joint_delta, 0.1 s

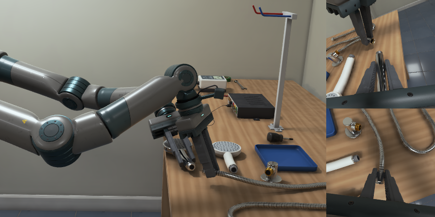R joints 74 36 -42 65 -135 100 47, 818 -461 46, 34 -17 -93, -57 -82 -6, 21. L joints 71 -19 -41 36 -106 55 -65, 777 -342 26, 19 -84 -50, -96 -5 -28, 25. Torso joints 559. Camera 495 -1458 529, 18 94 -29, 98 -17 4

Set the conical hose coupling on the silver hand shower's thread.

R482529463614486540771479 L509503515477534538441475
